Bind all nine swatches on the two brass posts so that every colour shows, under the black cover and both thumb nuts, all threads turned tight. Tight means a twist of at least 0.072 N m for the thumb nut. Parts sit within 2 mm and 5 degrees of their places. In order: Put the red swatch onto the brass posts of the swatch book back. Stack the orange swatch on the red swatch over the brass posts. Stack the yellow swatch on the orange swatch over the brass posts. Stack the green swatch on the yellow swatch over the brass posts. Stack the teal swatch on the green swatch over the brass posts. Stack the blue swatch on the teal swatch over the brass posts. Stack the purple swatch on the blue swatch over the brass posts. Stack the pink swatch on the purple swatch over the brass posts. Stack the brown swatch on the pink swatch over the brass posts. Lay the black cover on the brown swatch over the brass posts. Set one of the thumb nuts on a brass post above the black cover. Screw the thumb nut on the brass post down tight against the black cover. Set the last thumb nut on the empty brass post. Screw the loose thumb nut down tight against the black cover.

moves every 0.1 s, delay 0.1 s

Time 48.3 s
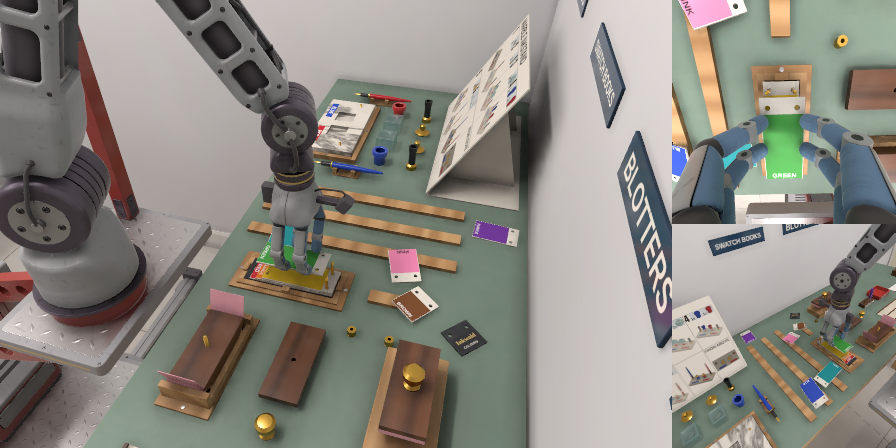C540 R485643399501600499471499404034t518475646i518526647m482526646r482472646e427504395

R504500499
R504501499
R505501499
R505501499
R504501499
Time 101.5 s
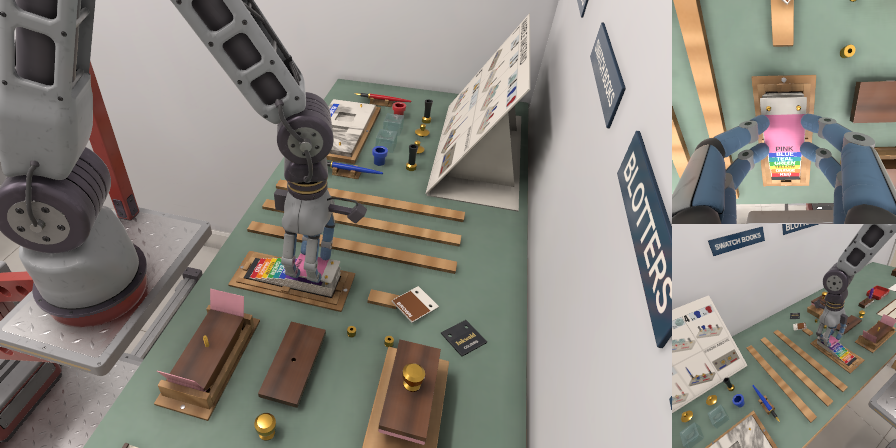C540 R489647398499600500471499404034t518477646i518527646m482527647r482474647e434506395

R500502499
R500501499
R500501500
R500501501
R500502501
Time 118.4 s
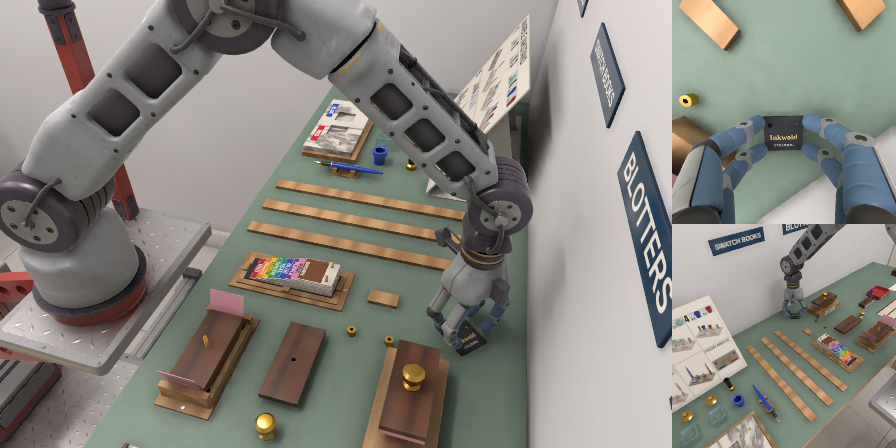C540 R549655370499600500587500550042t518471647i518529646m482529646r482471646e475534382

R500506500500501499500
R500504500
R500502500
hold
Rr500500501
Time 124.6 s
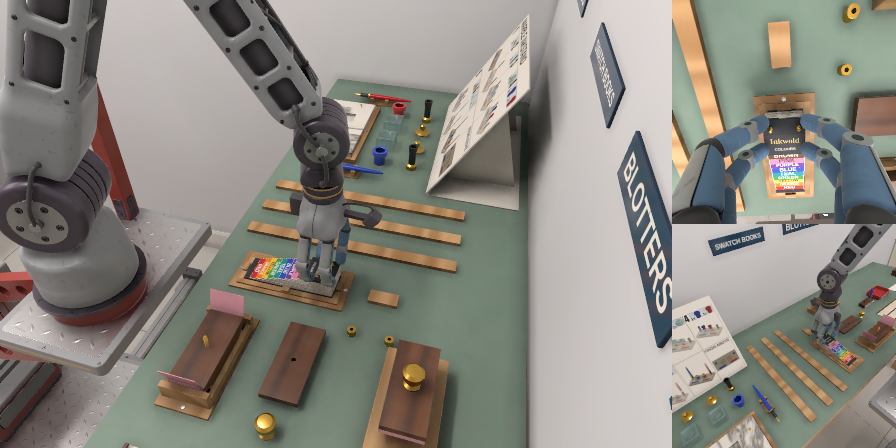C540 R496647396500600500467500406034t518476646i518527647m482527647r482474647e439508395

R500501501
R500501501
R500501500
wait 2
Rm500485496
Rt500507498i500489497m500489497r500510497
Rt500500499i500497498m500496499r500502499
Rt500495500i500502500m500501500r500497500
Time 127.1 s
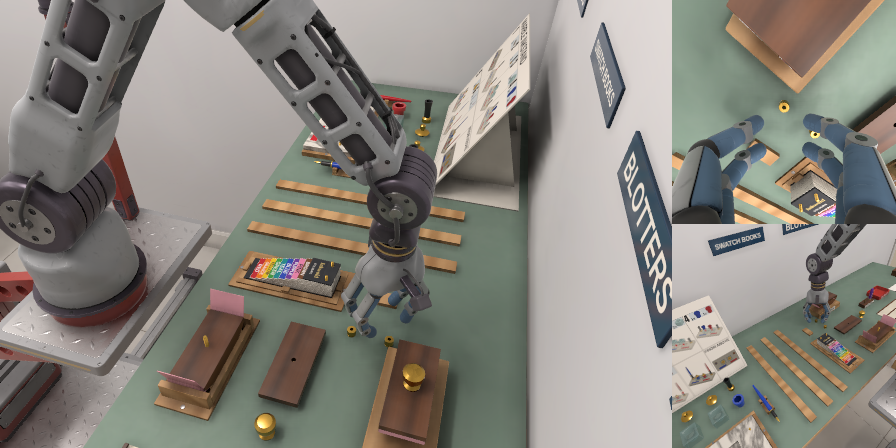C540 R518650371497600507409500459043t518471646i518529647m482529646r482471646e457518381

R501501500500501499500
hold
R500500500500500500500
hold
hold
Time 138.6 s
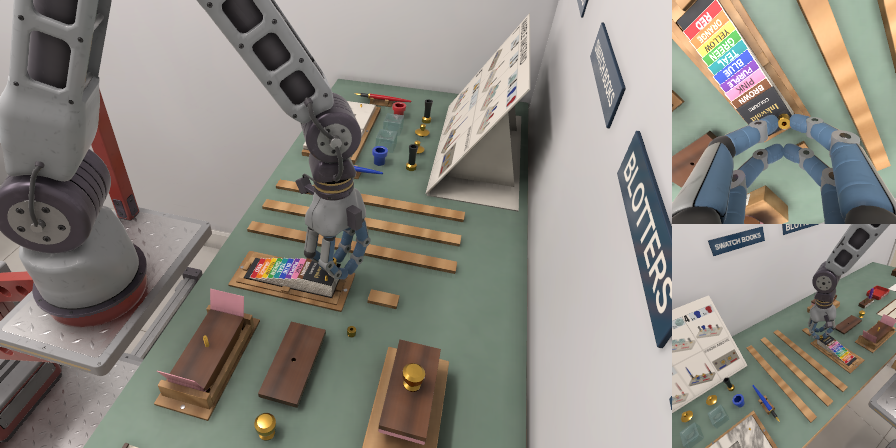C540 R501647396505600494575500566011t518487646i518514646m482506644r482492644e440509396

R497498500493516495500i500501500m500501500
R496498501491520494500t500499500i500501500m500501500r500499500
R497498501490521494500
R498498501492518496500
R498499501496512498500m500501500r500499500
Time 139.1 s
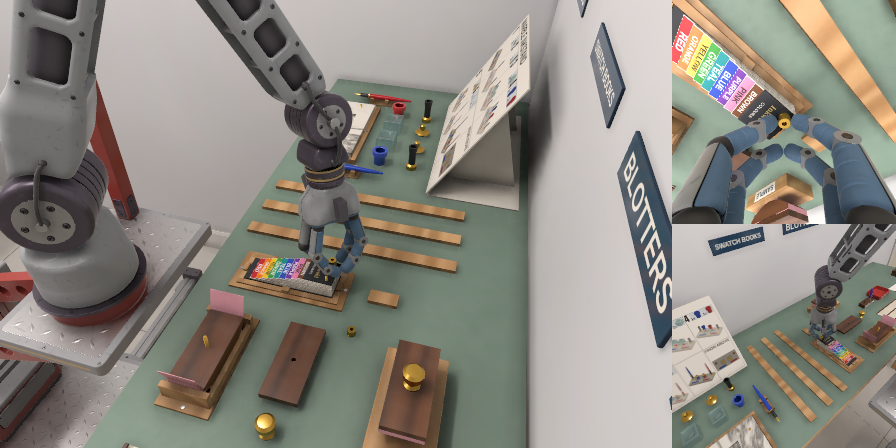C540 R500645396510597478591500542014t518486647i518516647m482507644r482491644e438508400

R499500500499506500500m500503501r500498501
Rt500499500i500499500m500505501r500496501
Rm500505502
Rm500505502r500496502
hold
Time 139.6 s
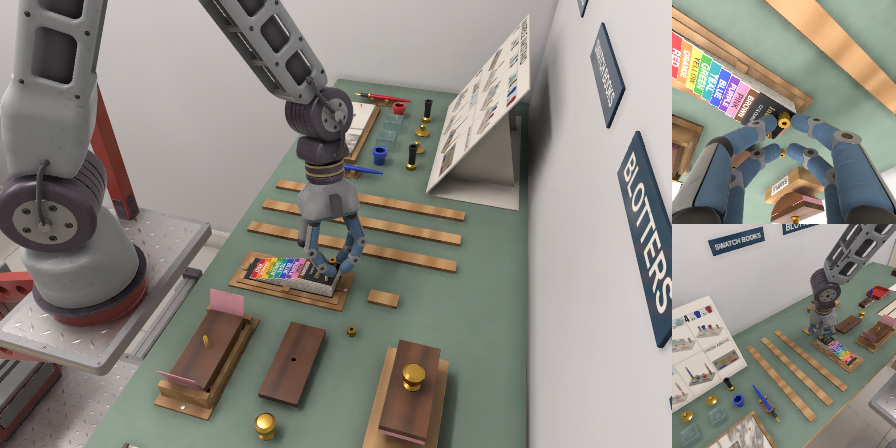C540 R500645396508596474595500532015t518485647i518516647m482511645r482488645e439508401

R500500500500501500500t500504500i500497500m500499501r500501501
R500500500500502500500t500505500i500495500m500496500r500504500
R499500499500508500500i500495500m500496500
R498500499500516500500t500504498i500492497m500494497r500507497
R497501500500528500500t500510495i500484492m500487494r500513494
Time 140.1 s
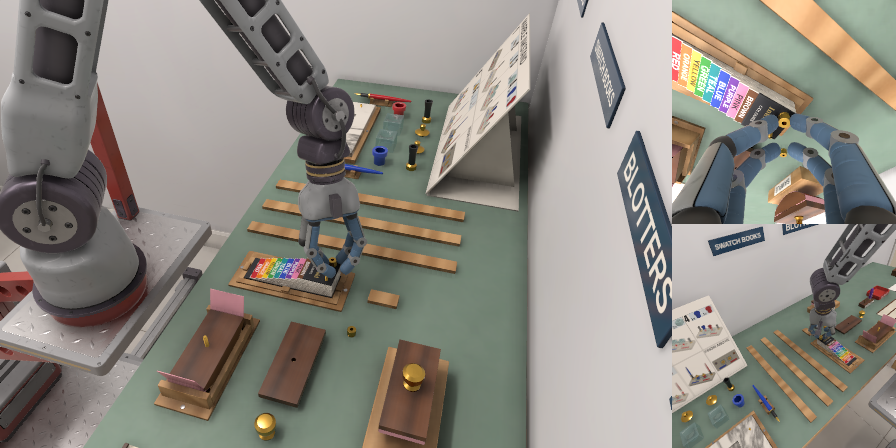C540 R499645396507596473597500526011t518487647i518514647m482511646r482489646e439509401

R496501500500542500500t500512493i500481490m500485492r500515492
R495500501500551500500t500511495i500483492m500489495r500511495
R495500502501554500500t501512494i500483492m500489494r500511494
R495500503501554500500t501514493i500480490m500487493r500513493
R496500504500554500500m500486493r500514493
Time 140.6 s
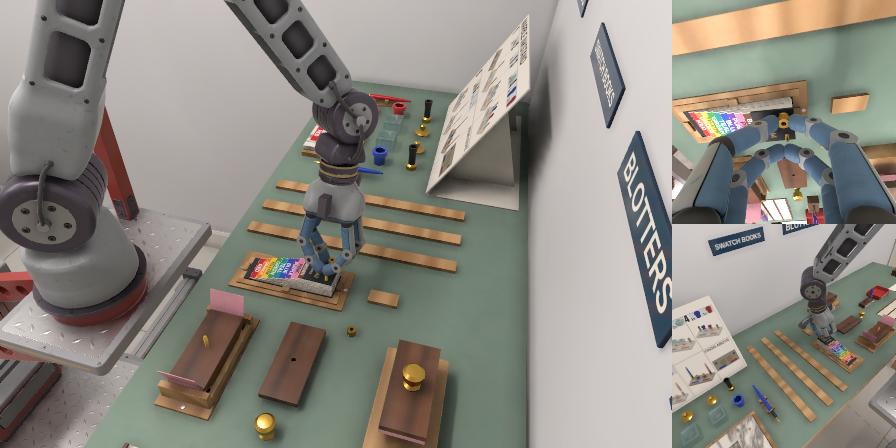C540 R497645396487596476587500450009t518488646i518512646m482506644r482494644e445511401

R497499505500554501500
R498500505501554500500
R499500506501554500500
R500500506500554500500
R501500506500554500500i500479490
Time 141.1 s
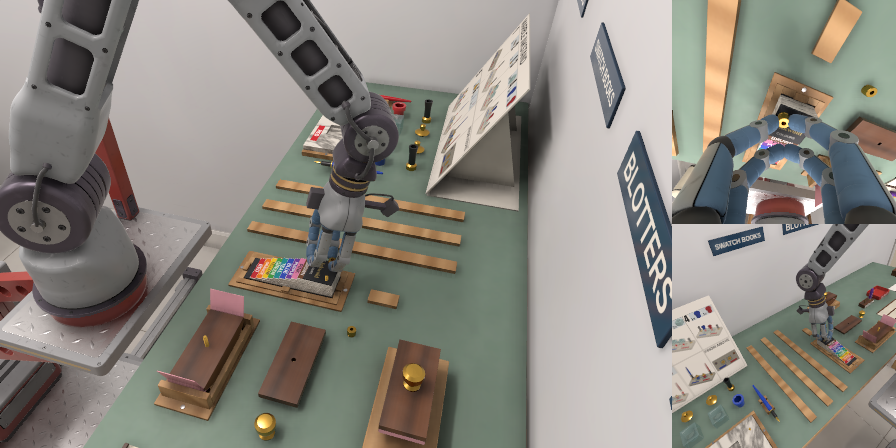C540 R494645399473596499503500400008t519488646i518512646m482505643r482494643e449513396

R502499505501554500500
R504500504501554500500
R505500504500554500500
R504499503500547500500
R503500501500534500500
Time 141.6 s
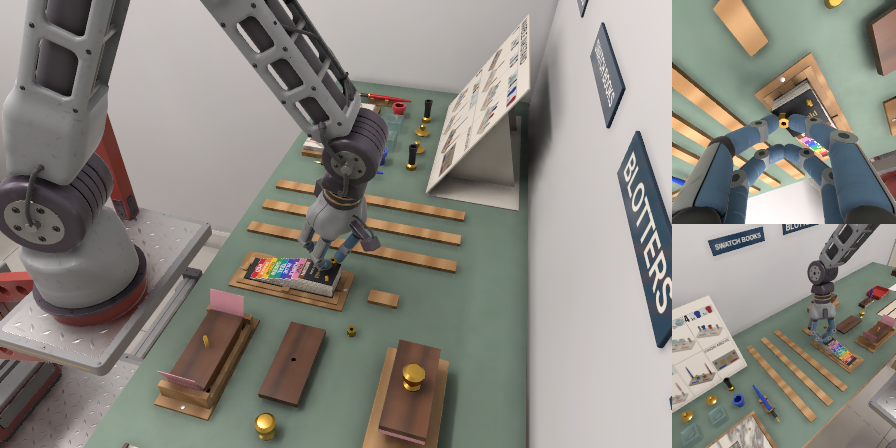C540 R496646403485596523416500446008t519488646i518512646m482505643r482494643e446511391

R502500500500520500500
R501499500500509500500
hold
hold
R500500500500498500500t499511495i501484493m500489495r500511495
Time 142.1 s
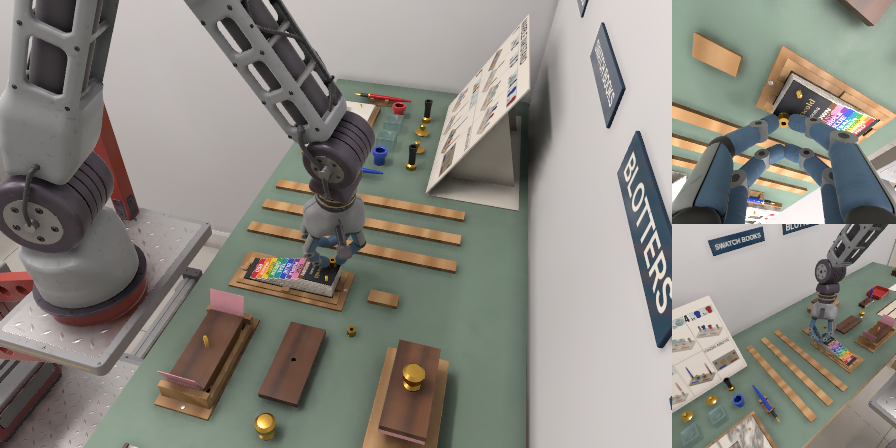C540 R498645403494596527402500478008t519488646i518512646m482505643r482494643e443510391

R500499500500495500500t500504499i500494498m500496499r500504499
R499497500500488500500t500499500i500501500m500501500r500499500
R498495500500479500500
R496496498500464500500t500499499
R495498497500452500500i500500499m500501500r500499500
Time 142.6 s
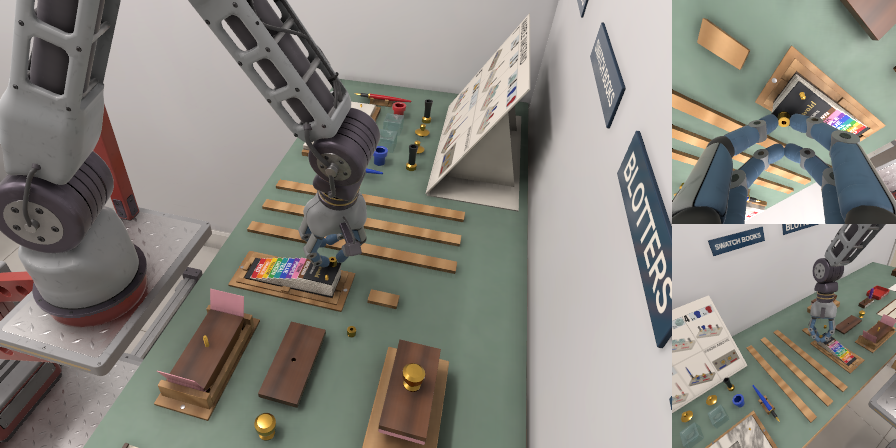C540 R497644403489596525408500461012t519487646i518514646m482507644r482493644e444510391

R496500496500447500500t500499500i500501500m500503500r500497500
R497501496499446500500t500499501m500505502r500495502
R498501495499446500500t500499501i500502501m500506502r500494502
R498500494500446500500t500499501m500505502r500495502
R500500494500446500500m500504501r500496501
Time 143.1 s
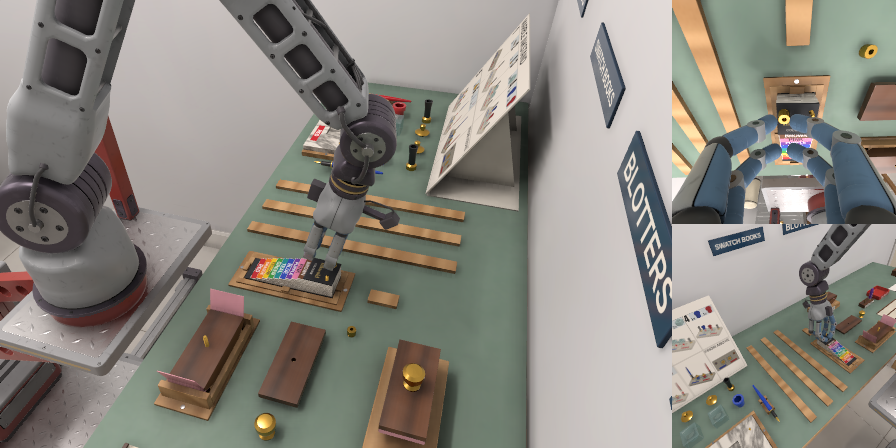C540 R495644400473596505480500402013t519485646i518514646m482511645r482488645e448512395

R501500494500446500500
R502500495500446500500
R503500496499446499500
R504500496499446499500
R505501497500446500500
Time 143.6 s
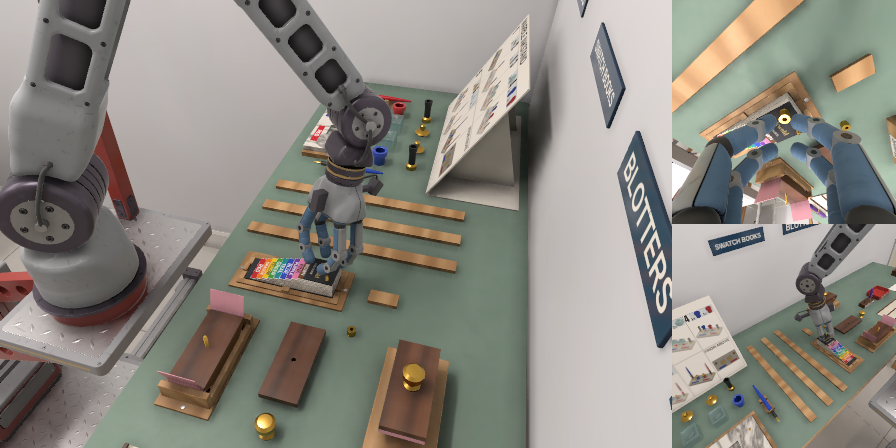C540 R496644397481596480573500432015t519485647i518515647m482515646r482485646e446512400

R506503498500446500500
R506504499500449500500
R504503500500459500500
R502502501500472500500
R501500501500486499500
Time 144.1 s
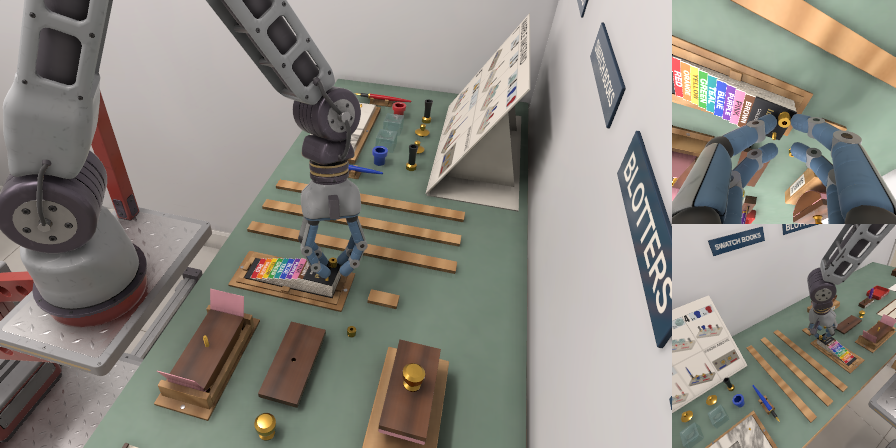C540 R499645395505596473598501519015t519485647i518516647m482515646r482485646e440509401

hold
hold
hold
R501500500500502500500t500504500i500496500m500497501r500502501
R501500500500504500500t500505500i500494500m500496501r500504501
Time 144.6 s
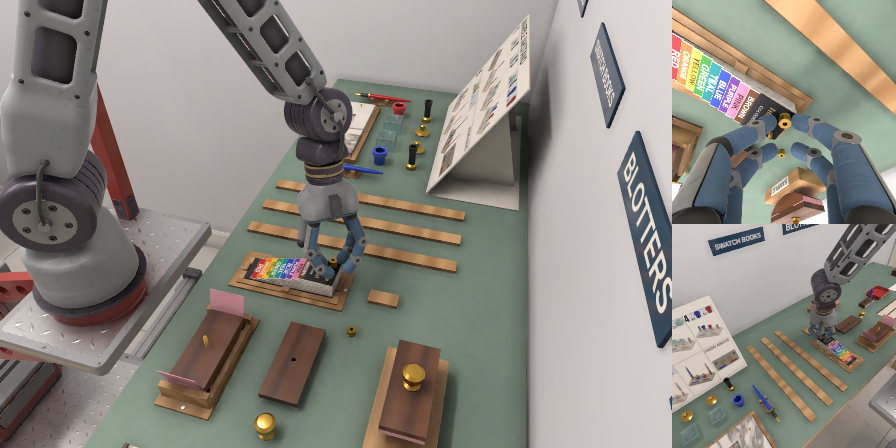C540 R500645396509596474595500531015t519485647i518516647m482515646r482485646e439508401

R499500499500512500500m500495500
R498500499500521500500t500504498i500495498m500496498r500504498
R497500500500535501500t500509496i500487494m500489495r500511495
R495500500500548501500t500512494i500482491m500486492r500515492
R494500501500553500500i500484493m500489495r500511495
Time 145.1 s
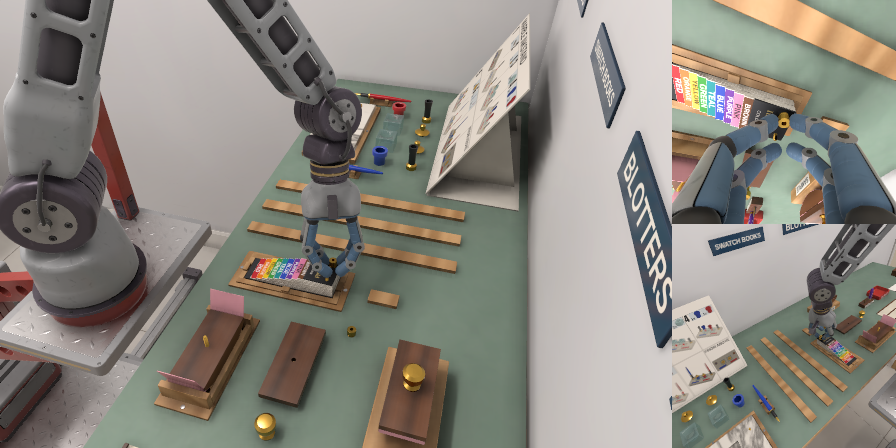C540 R499645395500596473600500498010t519488647i518513647m482508645r482491645e442510402

R494500503500554500500t500512495i500483493m500491496r500509496
R495500504501554500500t500513494i500482492m500490495r500510495
R497500504501554500500m500489495r500511495
R498500505500554500500
R499500506500554501500
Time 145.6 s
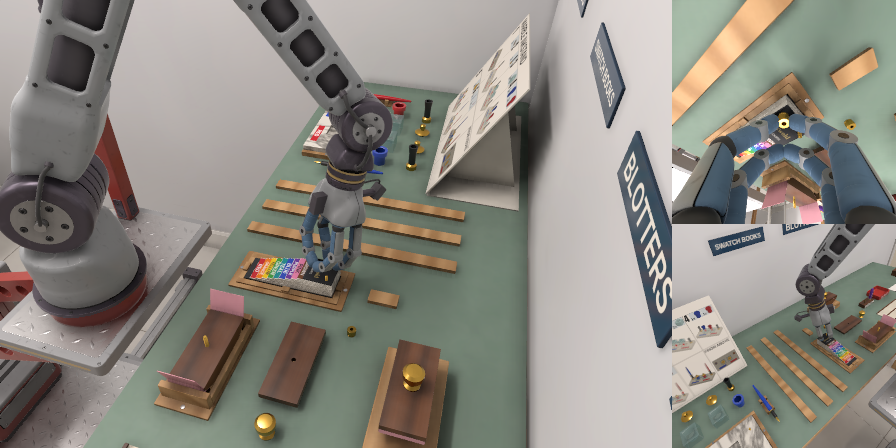C540 R495645397477596486551500414009t519488646i518513647m482505644r482494644e448513399

R499500506501554500500t500513495
R500500505501554500500
R502499505500554500500
R503500505500554500500
R504500504500554500500t500512495i500483493m500491496r500509496
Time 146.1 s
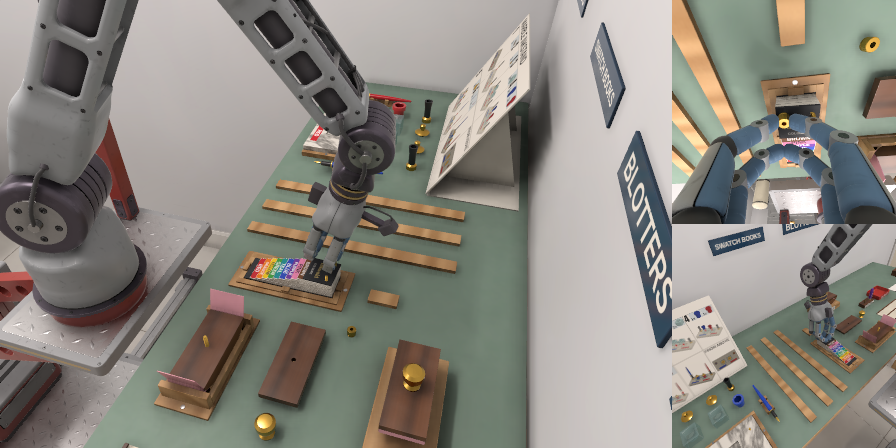C540 R495646401476596513454500411008t519488647i518513647m482505644r482494644e449513394

R504500503501552500500t500511495i500484493m500492496r500508496
R504500502501541500500m500492497r500508497
R503500501500528500500i500485494m500493497r500507497
R502500501500514500500t500510496
R500499500500504500500
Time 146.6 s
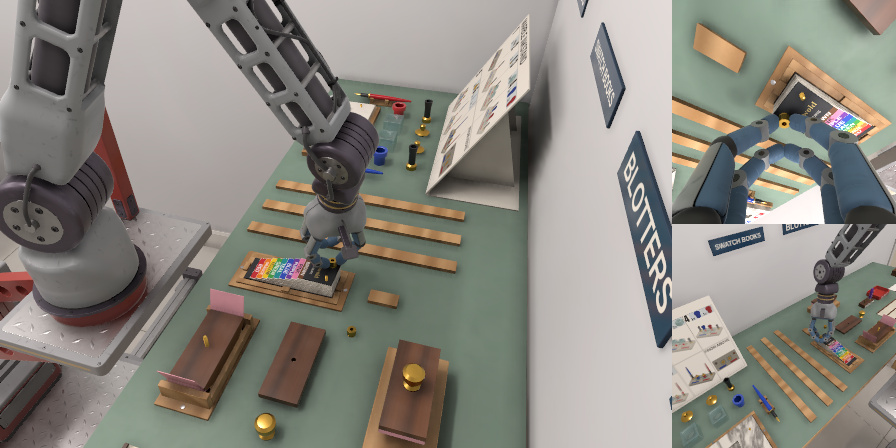C540 R498646403493596527403500474009t519489647i518513647m482506644r482494644e444510391

Ri500485494r500507497
R500500500i500486494m500494497
Rt500509496i500487495m500495498r500506498
R500500500500499500500t500504498i500494498m500497499r500503499
R500499500500497500500t500499500i500500501m500499500r500500499
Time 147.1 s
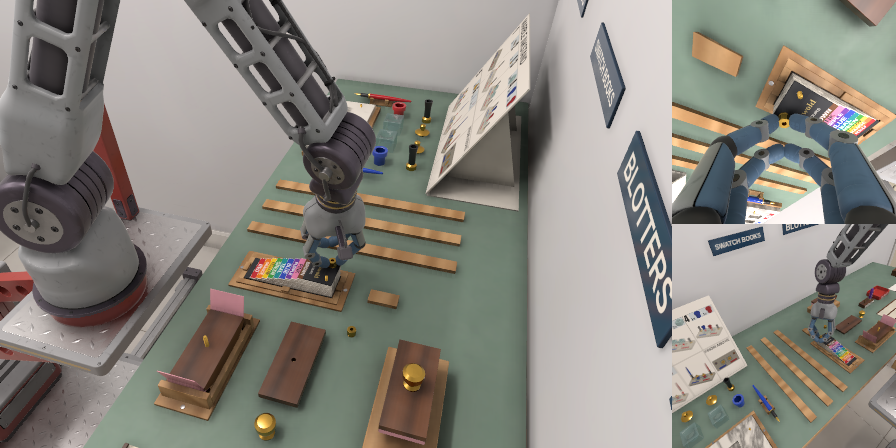C540 R498646403494596527402500478009t519488647i518513647m482506644r482494644e443510391

R499498500500491500500i500501500m500501500r500499500
R498495500500482500500t500499500
R497496499500468500500i500500499m500501500r500499500
R496498497499455500500t500498500i500501499m500502500r500498500
R496500496499448500500i500503500m500503500
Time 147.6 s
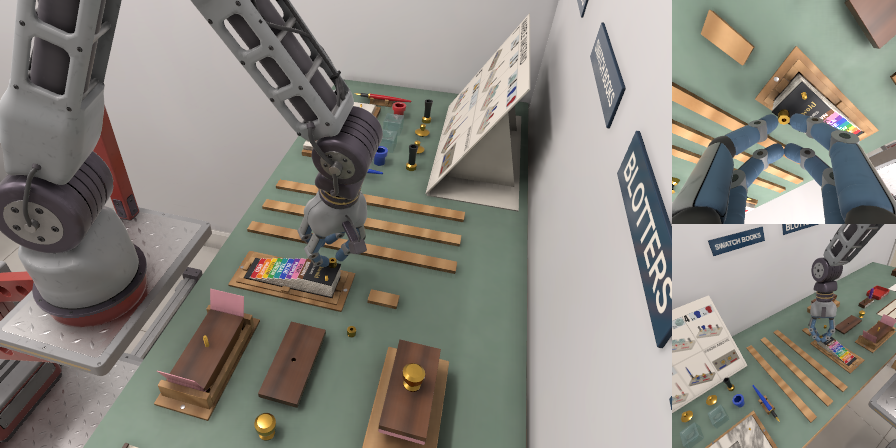C540 R497644403487596524413500451012t519486647i518515647m482507644r482492644e444511391

R496500495500446500500t500498500i500502500m500504500r500497500
R497501495500446500500i500501500m500505501r500496501
R498500495500446500500i500499500m500505502r500496502
R500500494499446500500m500504502r500496502
R501500494499446500500m500503501
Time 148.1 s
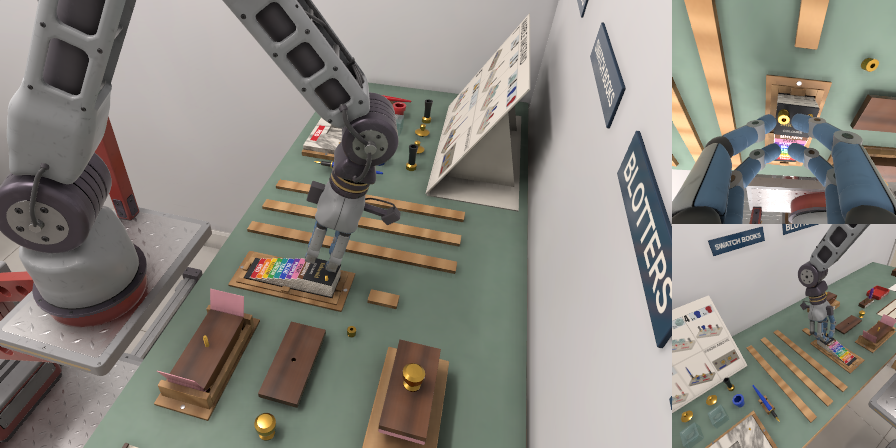C540 R494644400472596502494500400016t519484647i518517647m482512645r482488645e448513396

R502500495500446500500
R503500495500446500500r500499500
R504500496500446499500r500499500
R505501497500446499500
R505502498499447500500
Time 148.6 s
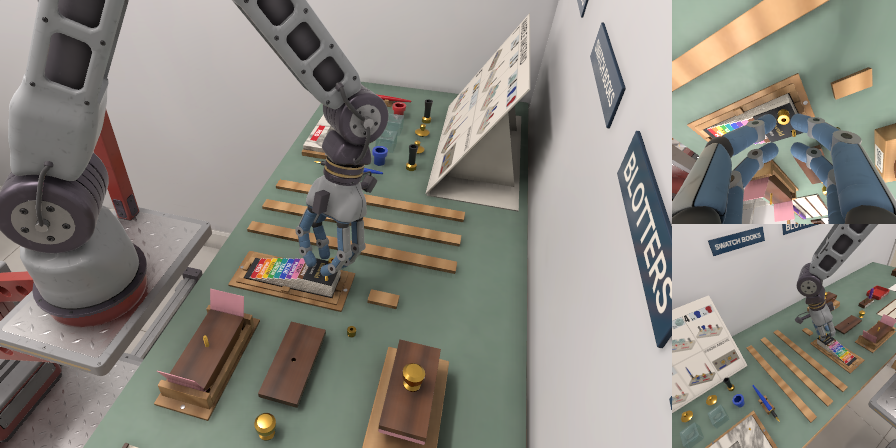C540 R496644396485596478582500443016t519484647i518516647m482515646r482485646e445511401

R506504499499447500500
R505503500500455500500
R503502501500468500500
R502500501500482500500
hold
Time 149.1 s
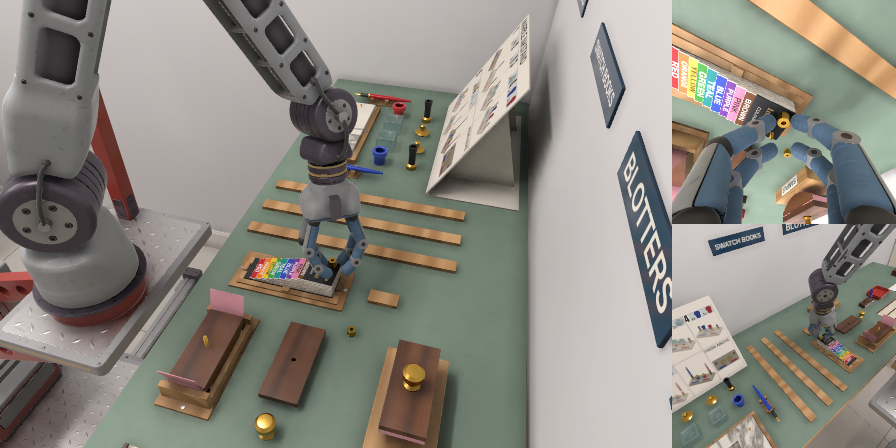C540 R500645396507596473597500526016t519484647i518516647m482515646r482485646e440509401

hold
R499500499500502500500t500502500i500499500
R499501499500505500500t500505500i500495500m500497500r500504500
R499501500500512500500t500506500i500494500m500496500r500505500
R498500500500520500500i500499499m500496500
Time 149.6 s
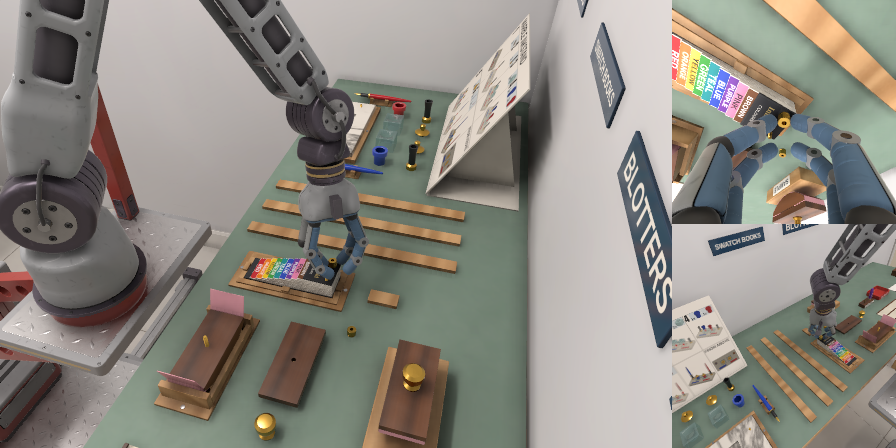C540 R500646395508596474596500529013t519486647i518515647m482515646r482485646e439509401

R496500500500534500500t500504498i500495498m500498499r500503499
R495500500500546500500t500509496i500487495m500491496r500509496
R495500501500551500500t500513494i500481492m500486493r500514493
R495500502501552500500t500511495i500483493m500489495r500511495
R496500503501552500500t500512495i500483493
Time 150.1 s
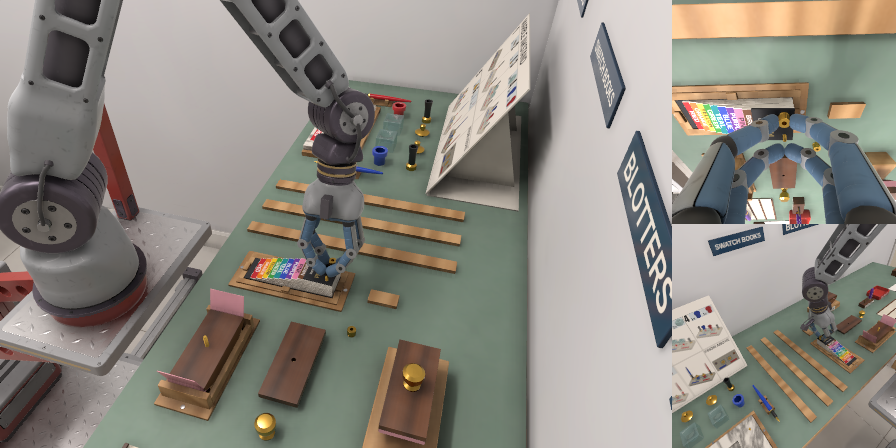C540 R497646396490596474592500462009t518488647i518513647m482507644r482494644e445511402

R496500504500552500500t500511495i500484493m500493497r500507497
R497500505500552500500i500484494m500494498
R498500505501552500500r500506498
R499500505501551500500i500485494
R500499506500551501500
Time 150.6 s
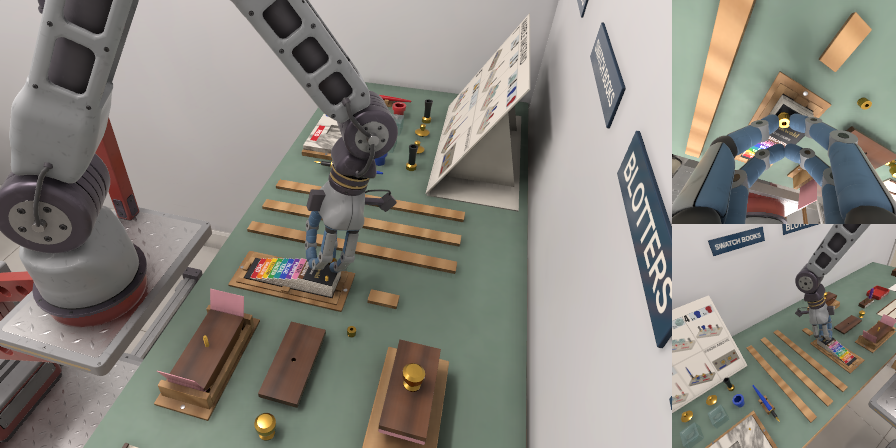C540 R495646399473596495519500402009t518488647i518513647m482507644r482494644e449513397

R501500506500552501500t500510496m500495498
R502500505501550500500i500486494r500505497
R502499503500539500500t500509496r500505498
R502499502500526500500i500487495m500496498r500504498
R501500501500514500500
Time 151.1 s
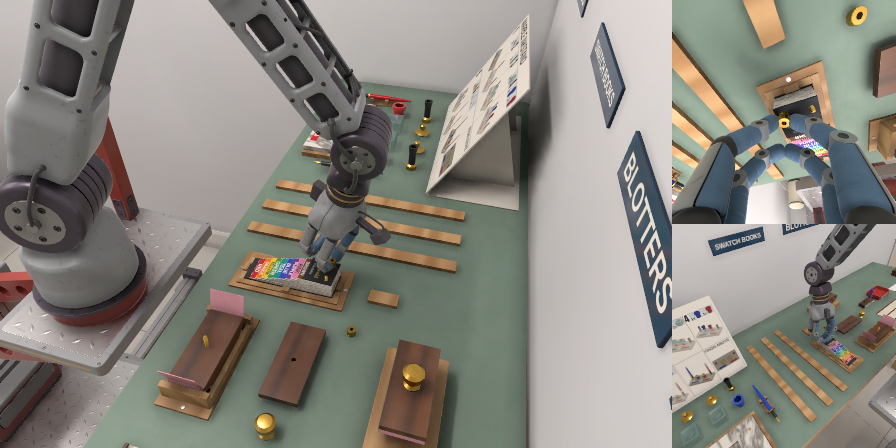C540 R495646402479596518435500424009t518488647i518513647m482507644r482494644e448512393

hold
hold
R500500500500498500500t500507498i500490497m500497499r500503499
R500499500500495500500t500502499i500497499m500499500r500501500
R499497499500488500500t500499500i500501500m500501500r500499500
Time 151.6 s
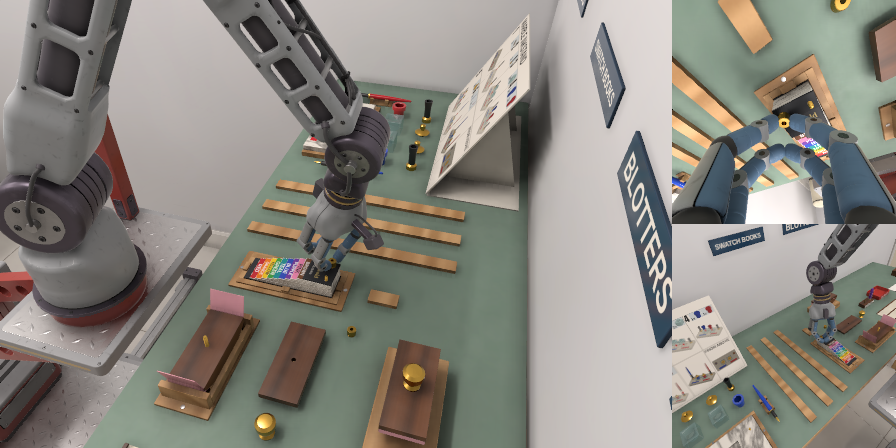C540 R496646402481596520427500432009t518488647i518513647m482507644r482494644e447512392

R498495498500480499500
R498496497500466499500t500499500m500501500r500499500
R498498495500454500500i500501500m500501500r500499500
R499500495499449500500t500497500i500503500m500503500r500497500
R499500494499448500500m500502500
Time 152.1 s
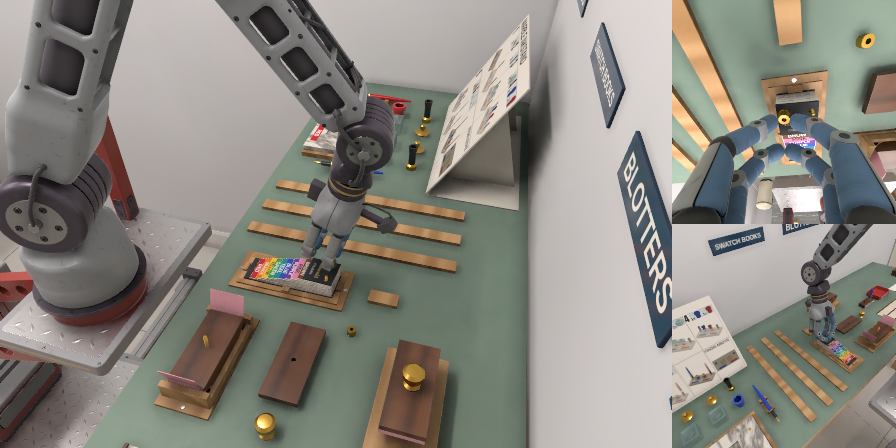C540 R495644401474596509469500405012t518486647i518514647m482508644r482493645e448512394

R501500494500448500500i500501499m500504501r500495501
R502500495500448500500m500504502r500495502
R502500495499448500500m500504502r500495502
R503500496499448500500t500501499m500503501
R505501497500449500500
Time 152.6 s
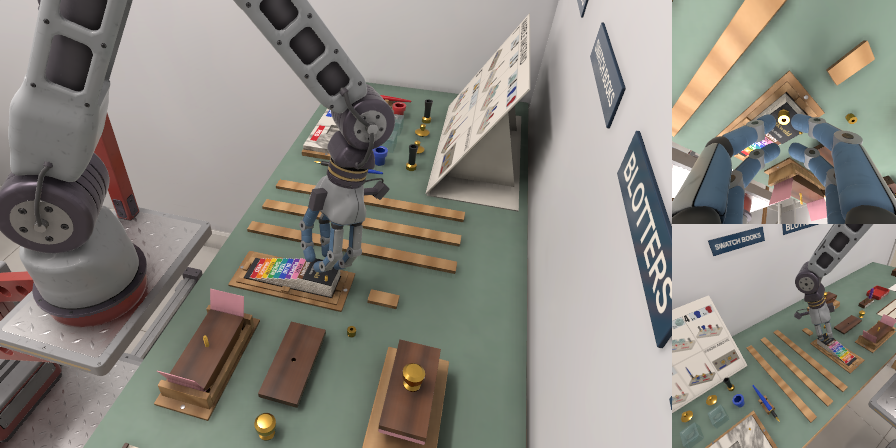C540 R495644397478596483562500422017t518484647i518516646m482513646r482487646e447512400

R505501497500449499500m500502500
R505503498500448499500r500499500
R505503499500450500500
R504503501499461500500
R502501501499474500500
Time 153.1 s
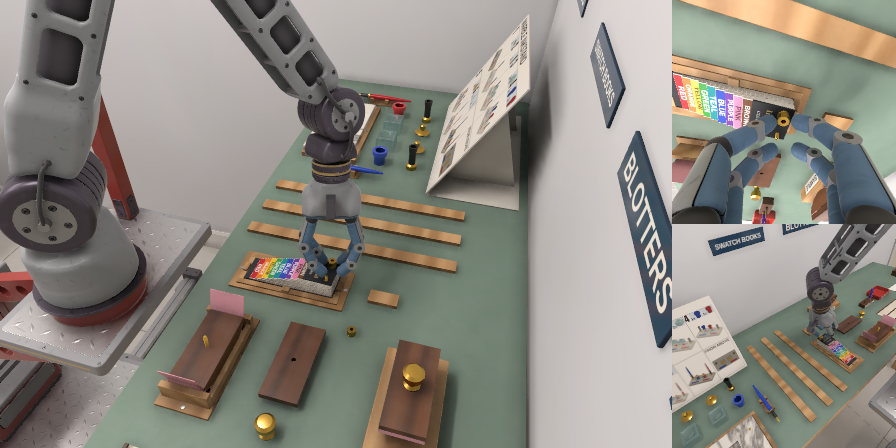C540 R499645395502596473600500507016t518485646i518516646m482516646r482485647e441509401

R502501501500487500500
hold
hold
R500500499500500500500
hold
